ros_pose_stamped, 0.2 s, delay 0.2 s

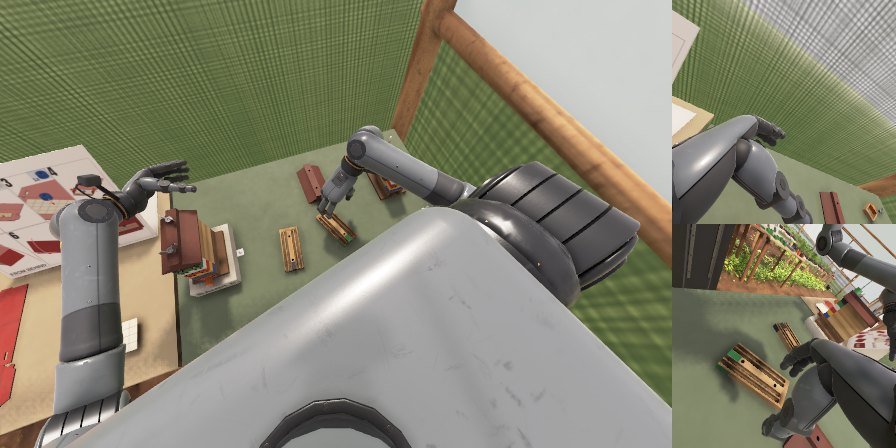R 385 -236 76, 7 -2 -100, -11 99 -2, 71, tips 16 3 124, 28 91 125, 6 91 125, -13 40 66. L 616 88 211, -9 -91 -39, -97 -2 25, 96, tips 17 13 122, 29 -106 123, 6 -107 125, -18 -107 121. Base. Camera 101 -34 692, 35 -24 -91, -57 -83 0
right_pose: {position: {x: 0.3850, y: -0.2361, z: 0.0758}, orientation: {x: -0.058, y: 0.998, z: -0.009, w: 0.033}}
right_gripper: {position: 0.0712}
right_thumb: {thumb_x: 0.0164, thumb_y: 0.0030, thumb_z: 0.1237}
right_index: {index_x: 0.0276, index_y: 0.0907, index_z: 0.1247}
right_middle: {middle_x: 0.0056, middle_y: 0.0908, middle_z: 0.1248}
right_ring: {ring_x: -0.0131, ring_y: 0.0404, ring_z: 0.0662}
left_pose: {position: {x: 0.6164, y: 0.0878, z: 0.2111}, orientation: {x: 0.643, y: -0.533, z: 0.310, w: 0.454}}
left_gripper: {position: 0.0960}
left_thumb: {thumb_x: 0.0168, thumb_y: 0.0126, thumb_z: 0.1220}
left_index: {index_x: 0.0291, index_y: -0.1060, index_z: 0.1235}
left_middle: {middle_x: 0.0056, middle_y: -0.1069, middle_z: 0.1246}
left_ring: {ring_x: -0.0180, ring_y: -0.1070, ring_z: 0.1210}
base: {forward: 0.0000, left: 0.0000, turn_left: 0.000}

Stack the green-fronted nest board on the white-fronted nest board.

right_pose: {position: {x: 0.3421, y: -0.2087, z: 0.0512}, orientation: {x: -0.072, y: 0.997, z: -0.001, w: -0.001}}
right_gripper: {position: 0.0713}
right_thumb: {thumb_x: 0.0166, thumb_y: 0.0036, thumb_z: 0.1237}
right_index: {index_x: 0.0279, index_y: 0.0908, index_z: 0.1247}
right_middle: {middle_x: 0.0056, middle_y: 0.0909, middle_z: 0.1248}
right_ring: {ring_x: -0.0133, ring_y: 0.0406, ring_z: 0.0659}
left_pose: {position: {x: 0.6160, y: 0.0878, z: 0.2114}, orientation: {x: 0.643, y: -0.533, z: 0.310, w: 0.454}}
